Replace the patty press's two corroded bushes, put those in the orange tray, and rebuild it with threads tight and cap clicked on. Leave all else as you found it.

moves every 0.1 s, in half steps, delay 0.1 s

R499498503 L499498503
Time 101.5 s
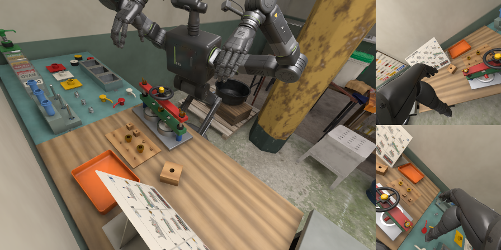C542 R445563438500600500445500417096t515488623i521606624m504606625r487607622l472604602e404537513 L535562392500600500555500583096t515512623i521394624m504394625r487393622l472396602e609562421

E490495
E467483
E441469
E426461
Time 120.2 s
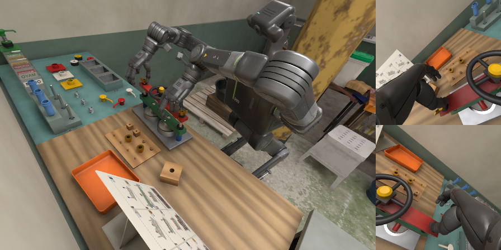C542 R452604432500600500424500435054t515513624i524581626m506581625r490540566l478539560e496576521 L492605383500600500576500565054t516488625i524418626m506418625r490460566l479461560e552538333

Lt499500500
hold
R502498500 L503498497
R506498508 L500498492
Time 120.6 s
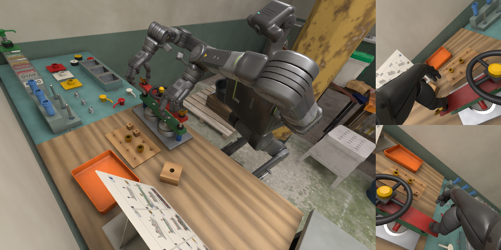C542 R452604432500600500424500435054t515512624i524581626m506581625r490540566l478539560e496576521 L492605383500600500576500565054t515487625i524418626m506418625r490460566l479461560e552538333

R509498515 L496498483
R506498524 L500498475
R500496527 L505498470
R496496524 L511498474
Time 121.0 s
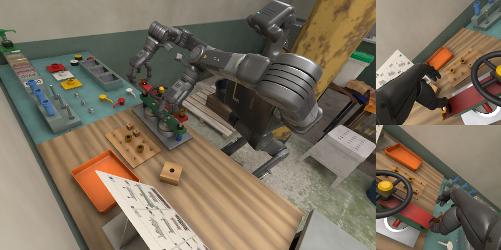C542 R453605437500600500424500435054t515512624i524581626m506581625r490540566l478539560e498577524 L492605379500600500576500565054t515487625i524418626m506418625r490460566l479461560e553539330

R498498516 L510498484
R516500500 L500498506e497494512
R538502489t500503500i500497500m500498500 L491498529
R546510483t500505500r500500499l500500499 L493498546
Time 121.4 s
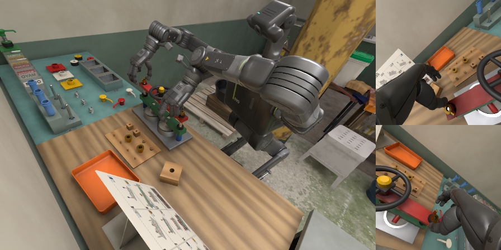C542 R455605437500600500424500435053t515513624i524581626m506581625r490540566l479539560e500577525 L492605379500600500576500565054t515487625i524418626m506418625r490460566l479461560e553538331

R536522486t501516498i499492499m500493499r500500498l500500498 L506498549
R521534491t500503500i500498500m500498500r500501500l501500500 L525498548
R509538496t500512498i500493499m500493499r500501498l501500499 L541500543t500497500i500503500m500503500
R502526499t499498501i500499500m500499501r500500501l500500501 L539514532t500495500i500502500m500502500
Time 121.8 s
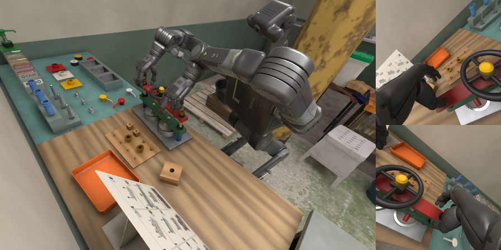C542 R460611436500600500424500435038t515522624i524575625m506576625r490541565l479539559e500579526 L495605389500600499576500565053t515487625i524419626m506419625r490460566l479461560e550537337

Rt500497501i500495500m500496501 L529528517t501484498i499508499m500508499r500500498l500499498
Ri500496501m500496501 L514538503t500496500i500503500m500503500r500500499l501500500
Ri500496500m500495500 L505536497t500504500i500499500m501500500r500500501e490508506
Rt500499500i500501500m500494500 L502522499i500497500r500500501l500500501
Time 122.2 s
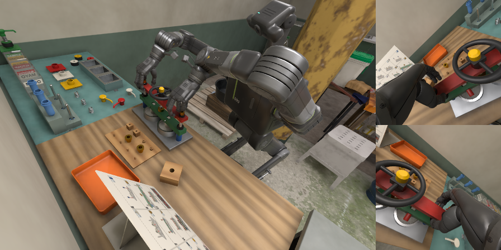C542 R459612436500600500424500435036t515520625i524571626m506571626r490540566l478539560e500579526 L498611391500600499576500565042t515480624i523423625m506424625r490460566l479461559e548539339

Rt500509499i500495499m500496499 L504508499m500498500
Rt501523494i499489497m500491496r500500498l501500498
Rt503534488i498483495m500485493r500500497 Lt500497500i500503500m500503500
Rt503533488i498482495m499483493l501500497 Lt500494500i500505500m500505500
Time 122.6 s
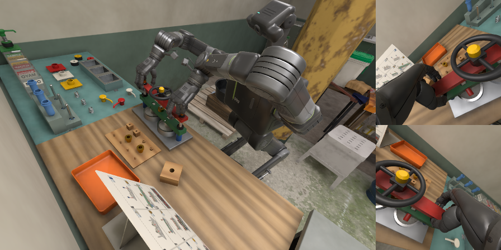C542 R459613436500600500424500435030t515524624i524569625m506570625r490540564l479539558e500579526 L498613391500600499576500565047t515484624i523422625m506422625r490460566l479461560e548539339

Rt503533488i498481495m499482493r500500497
Rr500500497l501500497 Lt500496500i500504500m500505500
Ri498481494r500500497 Lt500496500i500504500m500505500
Rr500500497l500500498 Li500504500m500505500
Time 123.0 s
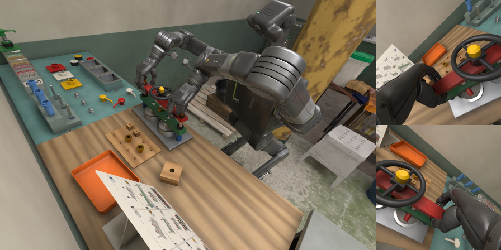C542 R459613436500600500424500435030t515524624i524569625m506569625r491540561l480539555e500579526 L498613391500600500576500565035t515478624i523428625m506429625r490460566l479461560e548539339

Rr500500497l500500498 Lt500501500i500504500m500501500
Lt500495499i500502500m500503499
Rr499501498l500501498 Lt501481495i499508498m500509497r500500498l500500498
Lt503468490i499514496m499515495r500500497l501500497
Lt503466487i498516495m499517493r500500497
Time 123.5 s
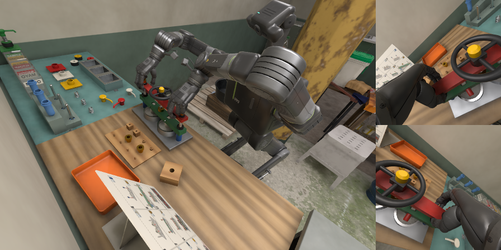C542 R459613436500600500424500435030t515524624i524569625m506569625r490540558l479540552e500579526 L498613391500600500576500565031t515477624i523430625m507430625r490460565l478461558e548539339

Rt504534487r500501499l500501499 Lt503466487i498517495m499517493r500500497l501499497
Lm499518493r500500497
Lr500500497l500500498
Rr500502499l500501500 Lr500500497l500500498
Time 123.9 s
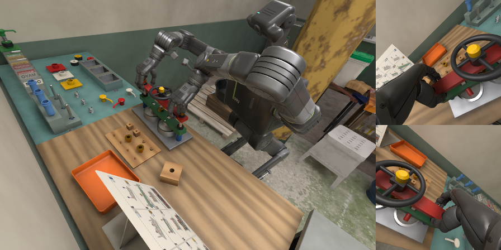C542 R459613436500600500424500435030t515524624i524569625m506569625r490541556l478541551e500579526 L498613391500600500576500565030t515475624i523431625m506431625r490460561l479460555e548539339

hold
Lr500499497l500499498
hold
hold
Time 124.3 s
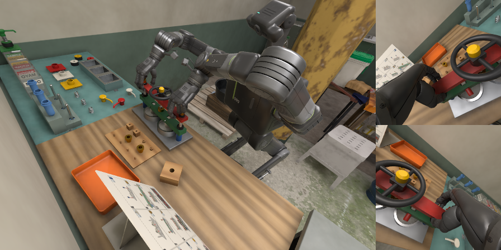C542 R459613436500600500424500435030t515524624i524569625m506569625r490543556l478542551e500579526 L498613391500600500576500565030t515475624i523431625m506431625r490459557l479459552e548539339

Lr499499499l500499499
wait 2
R504496499 L502496499r500499499l500500499
R504488499 L502488499
R504478499 L502478499
R504468499 L502468499
R506462500 L504462499
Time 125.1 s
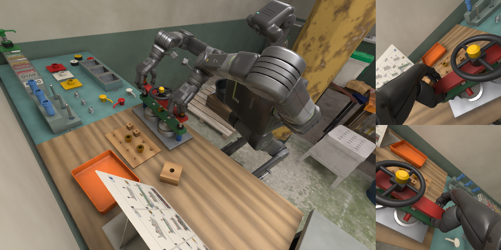C542 R459611436501600500424500435030t515524624i524569625m506569625r490543556l478542551e500579526 L498611391501600499576500565030t515476624i523431625m505431625r490458556l478458551e549538339

R504464499 L504466501
R502466499 L502468500
R502466499 L502468500
R502468499 L502470499
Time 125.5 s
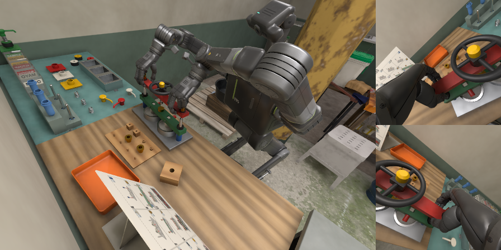C542 R459605436500600500424500435030t515524624i524569625m506569625r490543556l478542551e499577525 L498605391500600500576500565030t515476624i523431625m505431625r490458556l478458551e551536338

hold
L504490501
R502494499
hold
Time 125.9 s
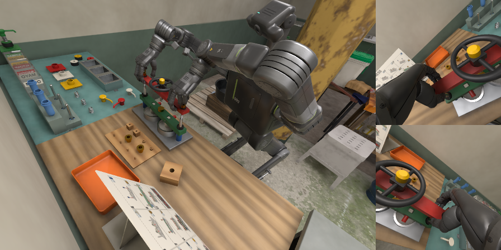C542 R459602436500600500424500435030t515524624i524569625m506569625r490543556l478542551e499577524 L498602391500600500576500565030t515476624i523431625m505431625r490458556l478458551e552535338

R504494499 L502496499
hold
Ri497481494m499483494
hold
R504496499
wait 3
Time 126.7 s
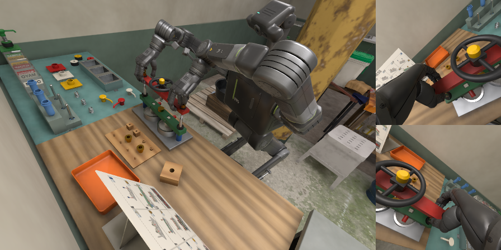C542 R460602436500600500424500435030t515524624i523569625m505569626r490543556l478542551e499577524 L498602391500600500576500565030t515476624i523431625m505431625r490458556l478458551e552535338

R505478495e500486494 L505478497
R507462487 L507462489
R510456469 L511456472500498502500
R515468448502498500500 L516470451
R518480426 L522482429500496500500
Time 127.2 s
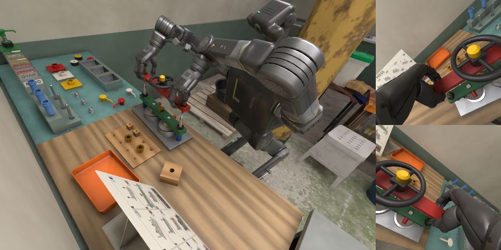C542 R461597432500600500424500435030t515524624i523569625m505569626r490543556l478542551e496572520 L499597388500600499576501566030t515476624i523431625m505431625r490458556l478458551e556533334

R520492410500496500500 L525492416e547504435
R524502405e459472432 L527502410500496500500e550510432
R524508405500496500500e463472427 L529508410500496500500e552516431
R526516405 L529516410e550522432
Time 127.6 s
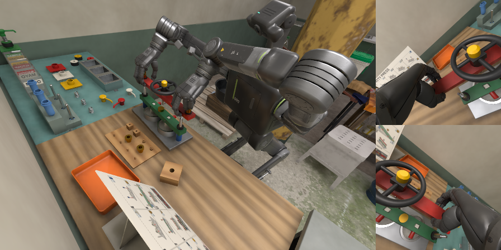C542 R464597415500600500426500433030t515524624i523569625m505569626r490543556l478542551e488567506 L504597372500600500574500567030t514476624i523431625m505431625r490458556l478458551e566535320

R523526409 L528526412500496500500e549528434
R522536413500498500500 L527536416e547534437
R521540415500496500500 L527542418500496500500e548538442
R521544415 L526544420e549540444
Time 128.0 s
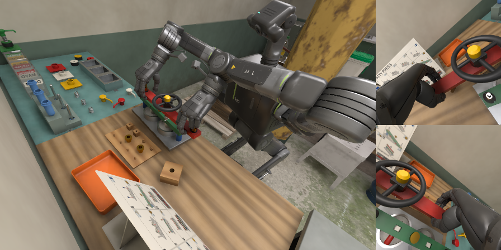C542 R468603398500600501427501431030t515524624i523569625m505569626r490543556l478542551e482565491 L509603355500600500573500569030t515476624i523431625m505431625r490458556l478458551e575542308

R521544417500498502500 L526544420500496502500e550544449
R521544417500498502500 L526544420e556544450
R521544417500496502500 L526546422498496500500e555544454
R521544417 L524544421e556546458
